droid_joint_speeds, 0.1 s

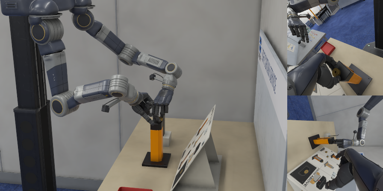R joints 15 15 7 93 51 -98 -128, 490 -190 313, 63 16 -76, -24 97 0, 59, tips 15 -4 124, 16 97 126, 6 43 74, -10 40 66, -21 39 59. L joints 25 51 -73 56 86 -77 -89, 484 69 220, 0 0 -100, 34 94 0, 21, tips 14 -27 124, 24 -63 125, 5 -64 125, -10 -41 58, -21 -40 53. Torso joints 802. Base. Camera 773 -1722 871, -19 94 -29, 98 19 -1

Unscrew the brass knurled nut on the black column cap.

[0.00, 0.00, 0.00, -0.02, 0.00, 0.01, -0.01, 0.39, 0.000, 0.000, 0.000, 0.000, 0.000, 0.000, 0.000, 0.000, 0.000, 0.000, 0.000, 0.000, 0.000, 0.000, 0.000, 0.87, -0.48, -0.46, 1.07, -0.94, 0.98, 2.11, 0.93, 0.000, 0.000, 0.000, 0.000, 0.000, 0.000, 0.000, 0.000, 0.000, 0.000, 0.000, 0.000, -0.003, -0.008, -0.017, 0.005, 0.000, 0.000, 0.00]
